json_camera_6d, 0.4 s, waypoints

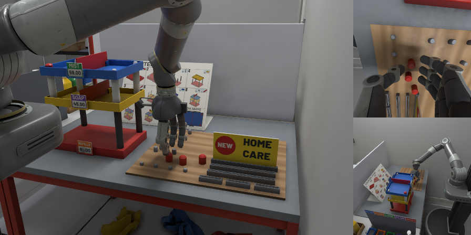R -25 89 1026, 4 92 39, 32 -38 86, 35, tips 0 -30 176, 30 28 178, 0 28 178, -30 28 178. Base. Camera 491, -1 -94 -33
{"arm": {"position": [-0.025, 0.089, 1.026], "rotation": [-0.946, -0.097, 0.310, 0.323, -0.385, 0.865], "gripper": 0.035, "thumb": [0.000, -0.030, 0.176], "index": [0.030, 0.028, 0.178], "middle": [0.000, 0.028, 0.178], "ring": [-0.030, 0.028, 0.178]}, "base": [0.000, 0.000, 0.000]}

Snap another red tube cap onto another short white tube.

{"arm": {"position": [-0.026, 0.115, 1.036], "rotation": [-0.946, -0.097, 0.310, 0.323, -0.388, 0.863], "gripper": 0.035, "thumb": [0.000, -0.031, 0.176], "index": [0.030, 0.028, 0.178], "middle": [0.000, 0.027, 0.178], "ring": [-0.030, 0.028, 0.178]}, "base": [0.000, 0.000, 0.000]}
